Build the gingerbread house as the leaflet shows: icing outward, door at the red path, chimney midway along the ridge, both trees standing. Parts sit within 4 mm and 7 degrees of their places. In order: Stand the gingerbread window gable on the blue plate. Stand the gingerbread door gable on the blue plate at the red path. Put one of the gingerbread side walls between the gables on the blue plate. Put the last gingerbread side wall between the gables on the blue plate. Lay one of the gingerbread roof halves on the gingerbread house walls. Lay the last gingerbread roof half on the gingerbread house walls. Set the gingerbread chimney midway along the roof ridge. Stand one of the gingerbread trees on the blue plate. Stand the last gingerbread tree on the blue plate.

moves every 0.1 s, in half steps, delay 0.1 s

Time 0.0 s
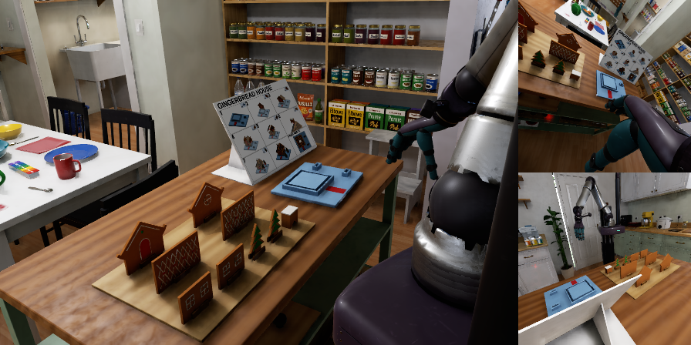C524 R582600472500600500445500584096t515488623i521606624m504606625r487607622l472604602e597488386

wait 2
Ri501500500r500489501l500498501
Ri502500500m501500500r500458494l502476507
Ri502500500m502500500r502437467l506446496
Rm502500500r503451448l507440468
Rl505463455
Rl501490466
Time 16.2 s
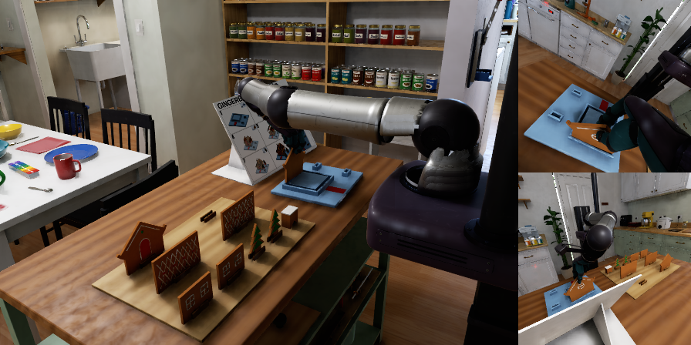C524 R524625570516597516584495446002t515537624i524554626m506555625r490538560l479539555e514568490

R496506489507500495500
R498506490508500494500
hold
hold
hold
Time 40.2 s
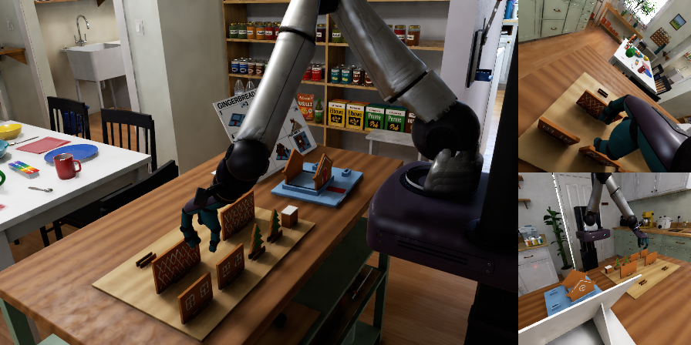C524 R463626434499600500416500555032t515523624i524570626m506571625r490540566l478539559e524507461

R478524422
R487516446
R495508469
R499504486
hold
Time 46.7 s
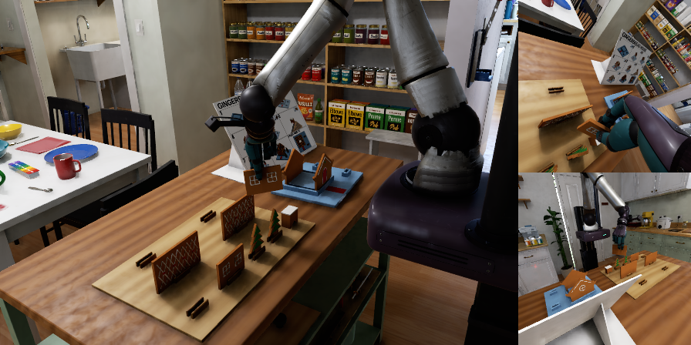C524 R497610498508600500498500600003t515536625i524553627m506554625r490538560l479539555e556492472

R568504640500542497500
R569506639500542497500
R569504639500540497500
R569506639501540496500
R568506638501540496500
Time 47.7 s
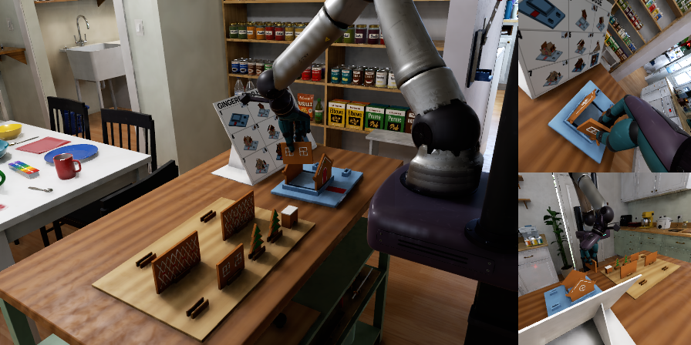C524 R522614548511599493548500588003t515536625i524553627m506555625r490538560l479539555e560503491

R511520518
R504512504500502500500
hold
hold
hold
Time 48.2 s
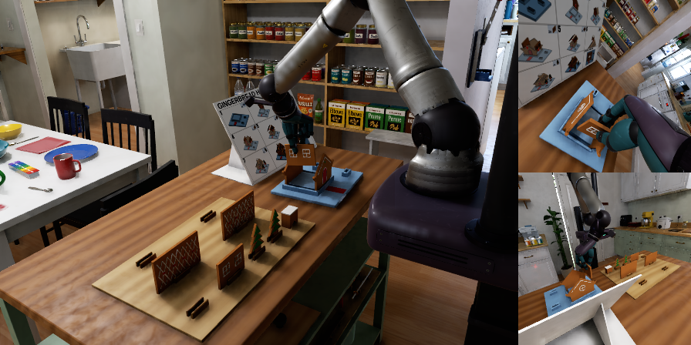C524 R524617552511599493551500586003t515536625i524553627m506555625r490538560l479539555e559505493

hold
hold
R500500497
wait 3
R503502497501504499500
R503506497503510500500
R503508497503512500500
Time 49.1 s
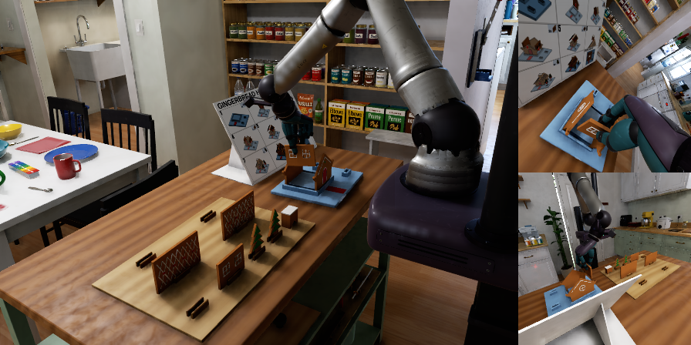C524 R524618552511599493553500585003t515536625i524553627m506555625r490538560l479539555e558505493

R504508498503512500500
R504512498
R501516499
R497516500
R494512500501502501500
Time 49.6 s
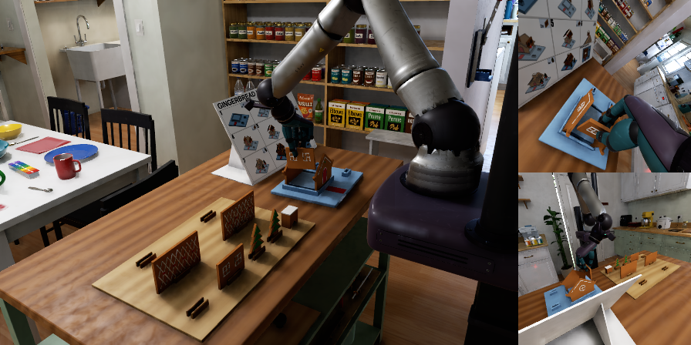C524 R524620552511599494557499582003t515536625i524553627m506555625r490538560l479539555e557507494

R499512499505500507500
R505514497508500512500
R511520494508500515500
R512528492508500515500
R511540494506500511500
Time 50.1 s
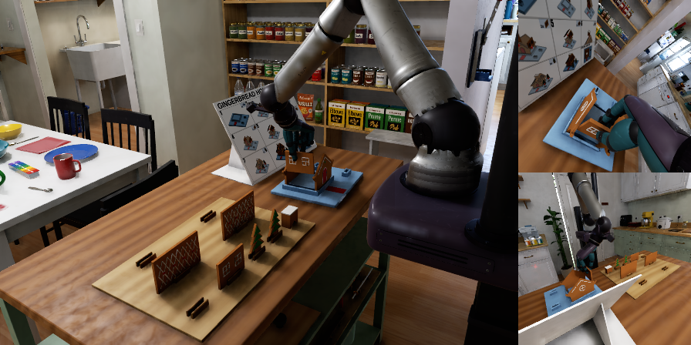C524 R524624552504600498557499582003t515536625i524553627m506555625r490538560l479539555e557507494

R508548494505500510500
R505550494
R503542497
R503528497
hold
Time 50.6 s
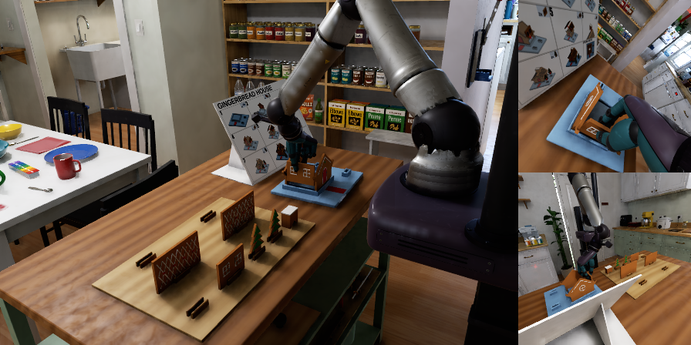C524 R525633551500600500557500582003t515536625i524553627m506555625r490538560l479539555e555511497

hold
hold
hold
R501502499501500499500
hold
R503504500
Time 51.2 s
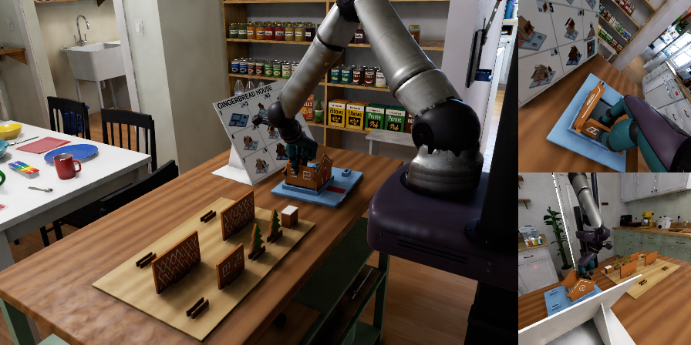C524 R525634551501600500557499582003t515536625i524553627m506555625r490538560l479539555e554511497

hold
R503506500
R501508499
R501512499
R501510499
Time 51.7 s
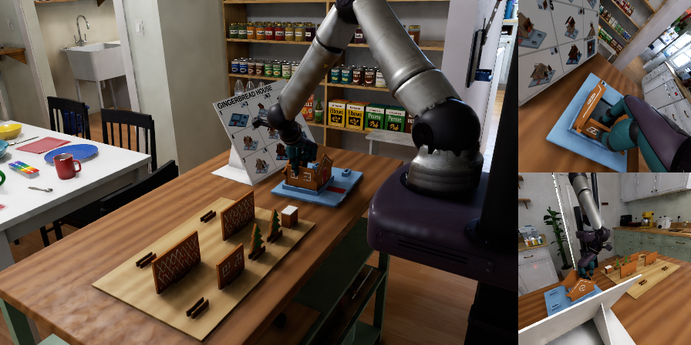C524 R525635551501600501557499582003t515536625i524553627m506555625r490538560l479539555e554512498

R501508499
hold
R501500499
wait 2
R501502499
R501506499
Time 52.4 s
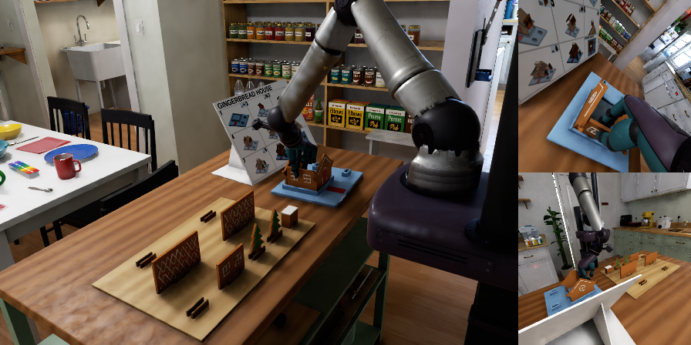C524 R525637551501600501557499582003t515536625i524553627m506555625r490538560l479539555e553513498

R503510500
R503514500
R503512500501500501500
R501510499
hold
